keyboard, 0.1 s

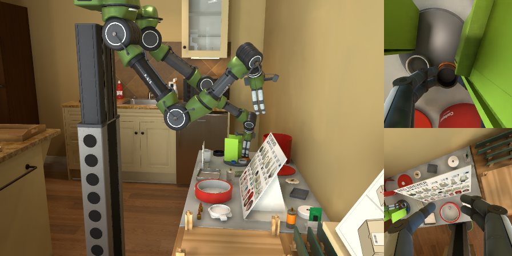R 276 214 1259, 24 96 11, -27 18 -94, 46, tips 0 -32 145, 12 31 146, -12 31 146. L 334 603 1896, -10 99 1, 25 1 97, 33, tips 0 25 145, 12 -26 147, -12 -25 146. Base. Camera 656, 0 23 97, 100 -1 0

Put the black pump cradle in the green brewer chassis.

L> x15
